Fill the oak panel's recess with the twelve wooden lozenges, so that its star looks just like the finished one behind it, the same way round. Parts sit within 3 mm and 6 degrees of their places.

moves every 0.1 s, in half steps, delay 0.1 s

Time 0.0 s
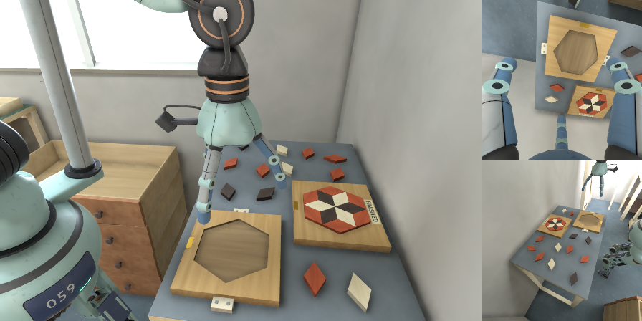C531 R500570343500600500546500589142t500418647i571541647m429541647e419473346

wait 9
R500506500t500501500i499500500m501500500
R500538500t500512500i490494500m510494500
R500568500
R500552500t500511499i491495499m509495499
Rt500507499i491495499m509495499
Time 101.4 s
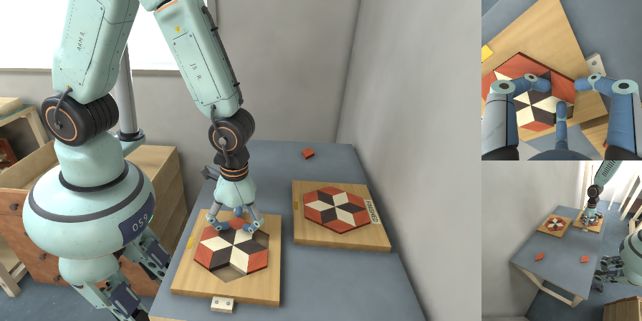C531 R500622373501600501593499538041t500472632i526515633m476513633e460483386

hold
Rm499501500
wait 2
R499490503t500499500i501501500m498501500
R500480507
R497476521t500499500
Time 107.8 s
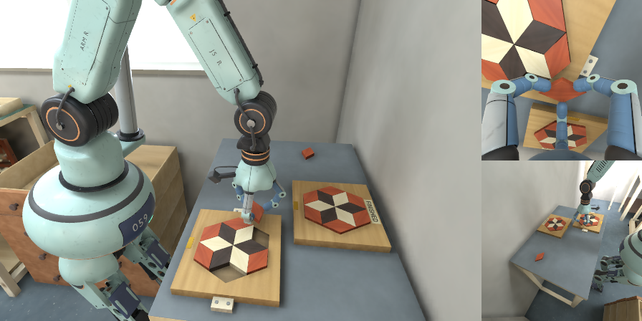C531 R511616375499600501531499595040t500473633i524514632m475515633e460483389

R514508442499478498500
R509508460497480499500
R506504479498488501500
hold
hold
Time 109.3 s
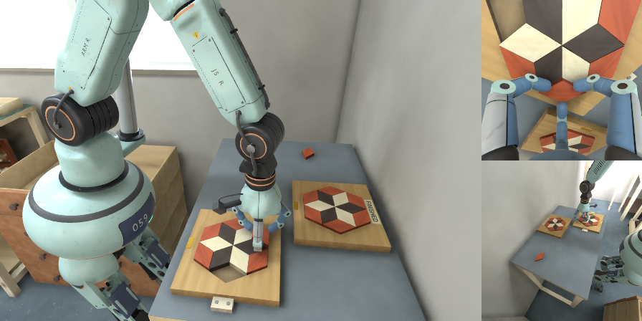C531 R513621363501600501514499599040t500473633i524514632m475515633e465488382

R500508500t500501499i499500500m503499499
Rm501499500
Rt500499500i501501500m499501500
Rt500497500i502501500m498501500
Rm498501500
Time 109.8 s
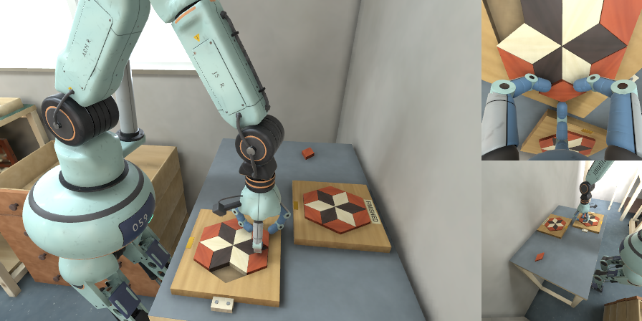C531 R513622363501600501514499599040t500473632i524514632m475515633e466488381

Rt500497500m499500500
hold
hold
R500490500t500498500i502501500m499500499
R502480506
R509476521500496500500
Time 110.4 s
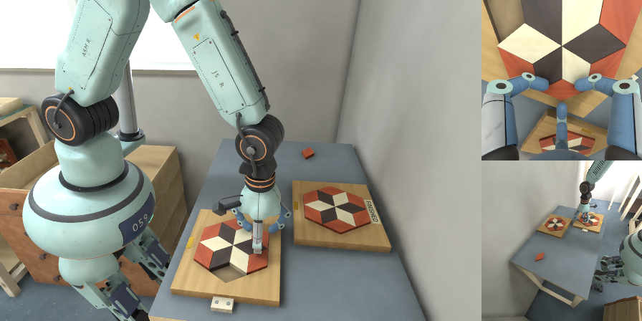C531 R513621363501600501514499599045t500470632i526515633m473516633e465488381

R519480535500494500500
R529488555500494500500
R536496572500494500500
R541500586500494500500
R546500594500494500500
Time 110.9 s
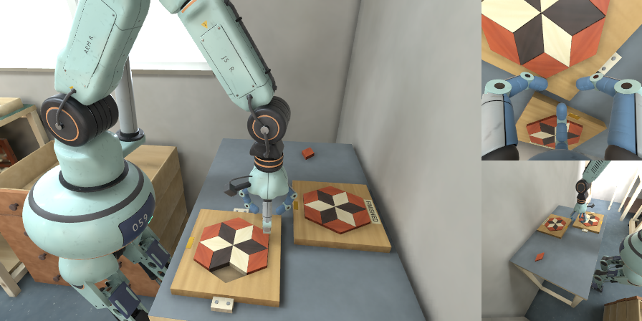C531 R519617375501600500509499600048t500468632i528516633m472516632e465486388

R548500598500494500500
R548502598500494500500
R548500598502492499500
R550500596502492499500
R548500598500494500500
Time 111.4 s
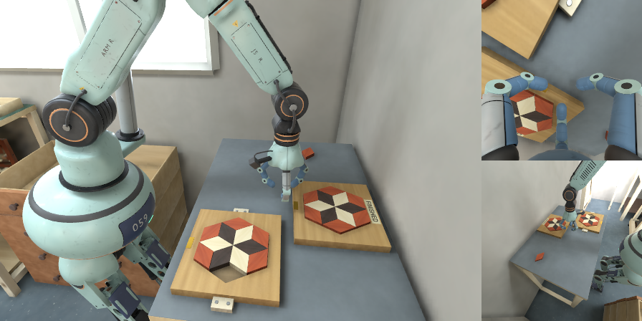C531 R532617402501600500503500600048t500468632i528516633m472516632e472490399

R548502598501494502500
R548500598503494501500
R550500599502494499500
R550500599502494499500
R550500596500494500500
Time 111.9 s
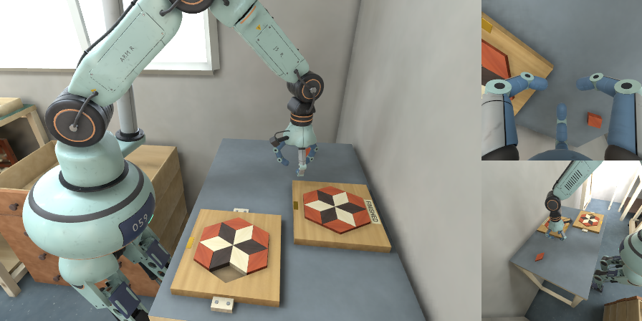C531 R545617429500600500497500600048t500468632i528516633m472516632e480499412

R550500596500494500500
R546502594502494499500
R543502586502494499500
R538500575502494499500
R529502558500494500500
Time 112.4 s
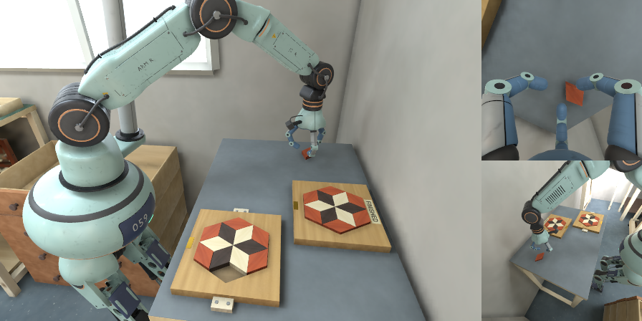C531 R557617453500600500492500600048t500468632i528516633m472516632e488513426

R519506540500494500500
R511506519
hold
hold
R497512499
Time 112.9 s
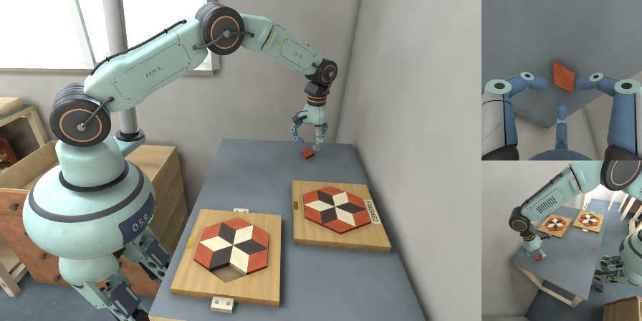C531 R563618464499600500488500599048t500468632i528516633m472516632e490521431

R497528499
R497534499
R497532499501500497500
R497522499
R500514500
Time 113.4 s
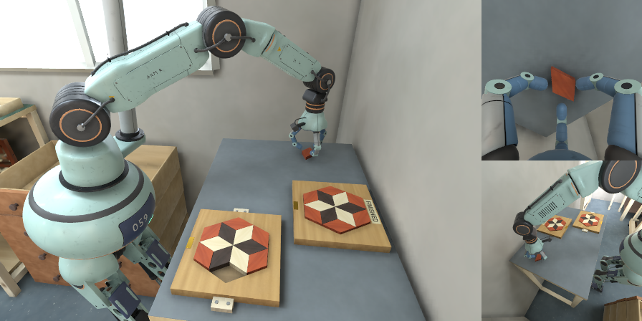C531 R562625464500600500488500599048t500468632i528516633m472516632e491523432

hold
R500502500
Rt500504500i496497500m504498500
hold
Ri496498500
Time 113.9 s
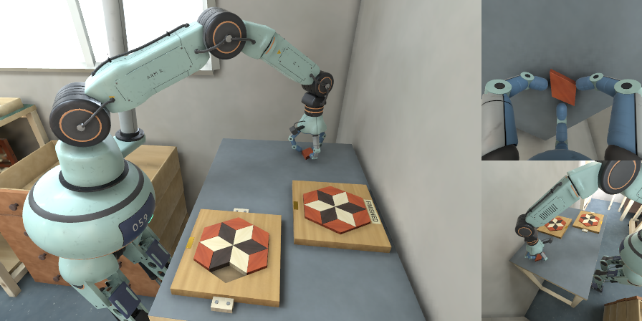C531 R562626464501600500488500599047t500469632i527516633m473515632e492524432

Rt500506500i495498500m504498500
Rt500506500i499500500m500500501
Rt500502499i498499499m502499499
Ri497497498m503498498
Ri496496497
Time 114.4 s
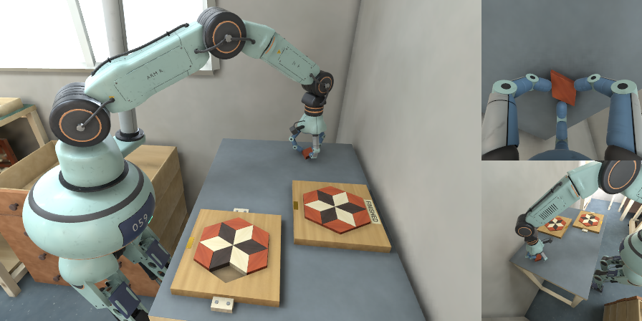C531 R562626464501600500488500599040t500474633i525515633m475514633e492523432

Ri496497498m503499498
hold
Rt500502499m503500499
R500498500
R500490500
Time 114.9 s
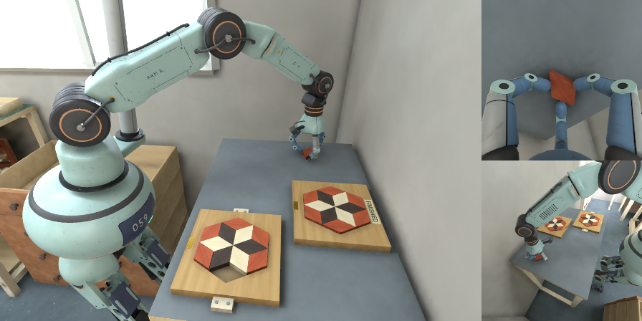C531 R562626464501600500488500599040t500473633i525514633m475513632e492524432

R499478498
R496468491500510500500
R489462481500520500500
R480462463500524500500
R471468445501526502500i496498498m504501499
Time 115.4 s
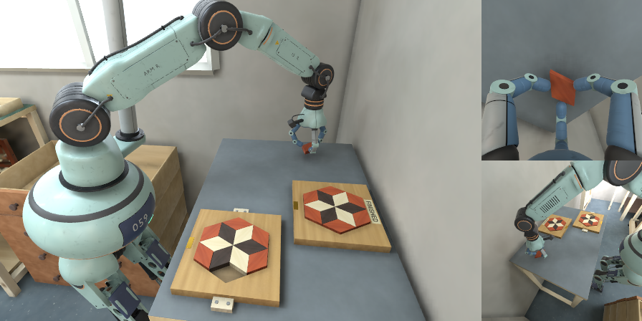C531 R561619461501600500497500600040t500473633i525514633m475513632e490518430

R462482425499526503500
R453494411498526501500
R448498405500526500500
R448500405500524500500
R449500406498524501500
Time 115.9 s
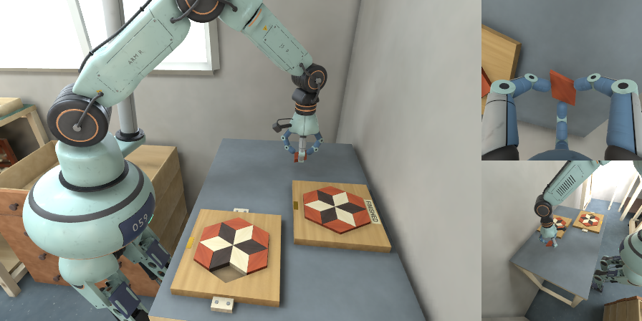C531 R549616438501600501522499598040t500473632i525514633m476514632e482502418

R449500406498526501500
R449500406498524501500
R449500406499524503500
R449500406499524503500
R449500406498524501500
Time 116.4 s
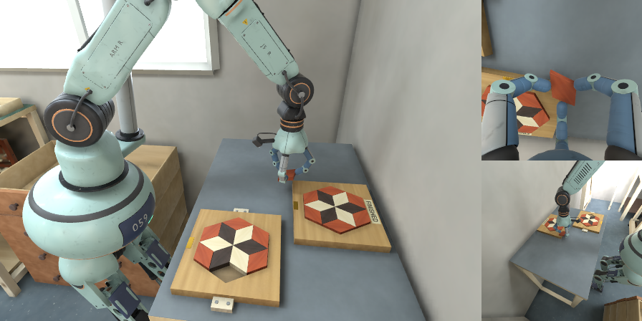C531 R536616415501600500542500591040t500473632i525514633m476514632e474492405

R449500406500526500500
R449498406500526500500
R451498408498524501500
R449500406498524501500
R450500404498526501500
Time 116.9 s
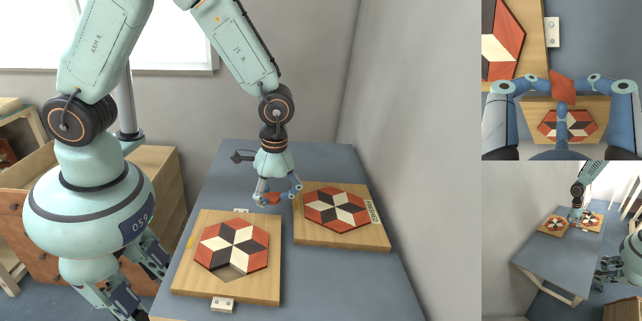C531 R521616386501600500564499577040t500473632i525514633m476514632e466486394

R448500405498526501500
R449500406498524501500
R451500408498524501500
R451500408498524501500
R451500408498524501500
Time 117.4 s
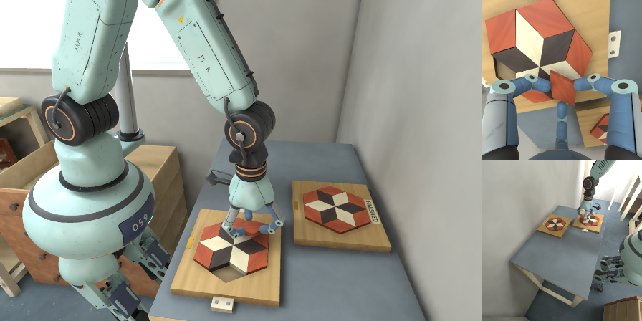C531 R507616360501600500581500559040t500473632i525514633m476514632e459483383

R455502415498526501500
R463506426498526501500
R473508446498522501500
R481508465500516500500
R489504483500510500500
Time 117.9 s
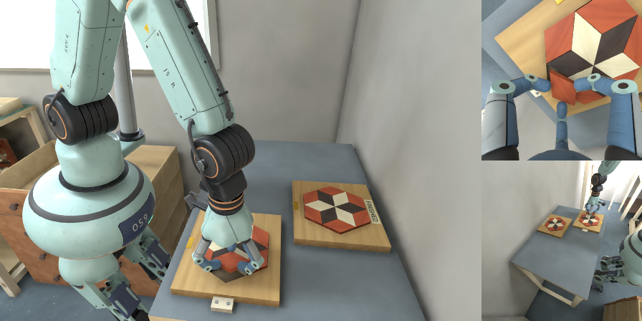C531 R496617340500600500592500540040t500473632i525514633m476514632e456484374

R496500493498504501500
hold
R501500502
hold
R498506501502500499500t500501500i495499498m503500499
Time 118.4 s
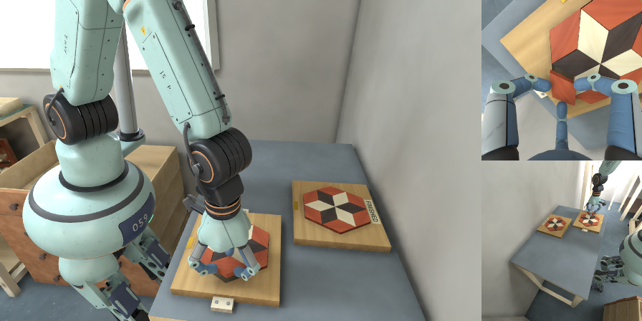C531 R495617339500600500593500537040t500473632i525514633m476514632e456484373

R497512499503502498500
R497516499
R497514499502502499500
R499510503
R501506504
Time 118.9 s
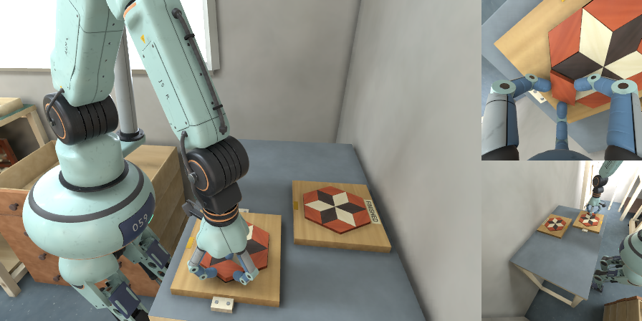C531 R495620339501600501593498535040t500474633i525515633m476514632e457486371

R501502504
R501502502
R501506502
R500508500i496499498m502500499
R500506500i499500500m501500500
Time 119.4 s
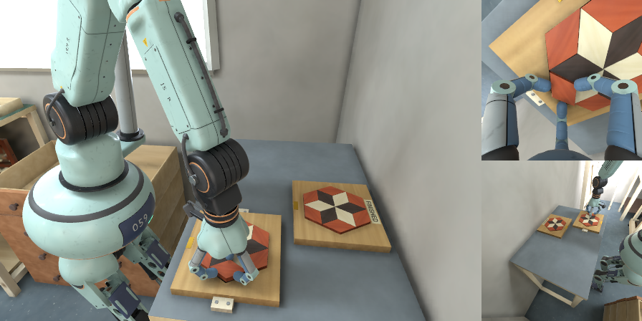C531 R495622340501600502594498535040t500474633i525515633m476514632e458486371

Rt500499500i501501500m499501500
Rt500497500i502501500m498501500
hold
Ri502501500
hold
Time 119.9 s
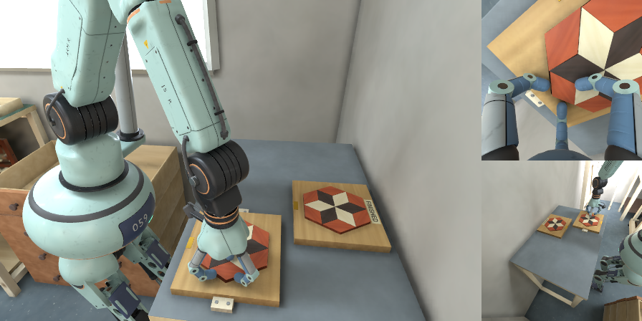C531 R495622340501600502594498535044t500471633i527516633m474515632e458487370

hold
R500488500t500499500i502501501m499501500
R500474500t500497502i505502505m496503504
R498458508t500493509i511506512m489506512
R498444518t500483513i511506511
R497430531i509506508m489506509
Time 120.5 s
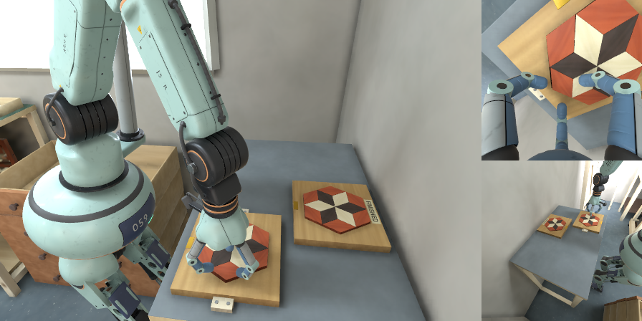C531 R495615341501600501594498535060t500466638i535520641m467520640e455484373

R494422545
R492422553
R493422555t500499500
R494430552t500499500
R493438548
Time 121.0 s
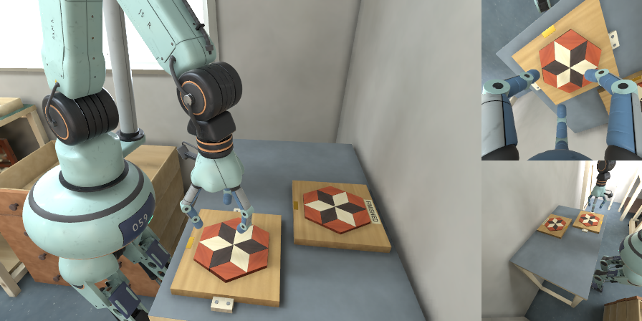C531 R493594354502600501594498535080t500453646i542525646m458524646e440473387

R496452537
R497468524
R499484510
hold
hold
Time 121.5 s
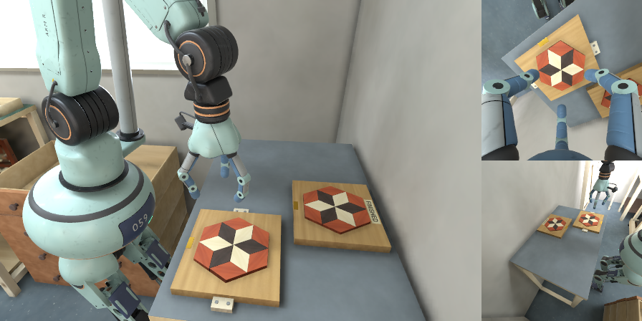C531 R492585361501600501594498535080t500452646i542525646m458524646e430470394

hold
hold
hold
hold
hold
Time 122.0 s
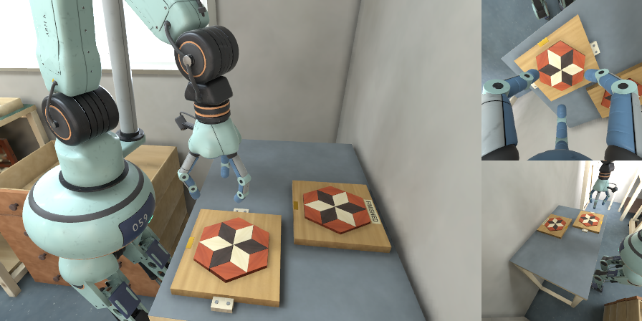C531 R492585361501600502594498535080t500452646i542525646m458524646e430470394

hold
hold
hold
hold
hold
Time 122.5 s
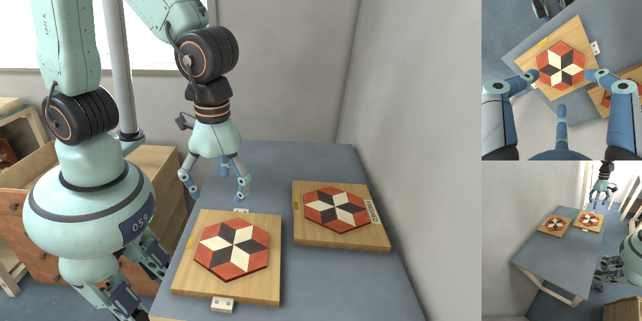C531 R492585361501600502594498535080t500452646i542525646m458524646e430470394

done
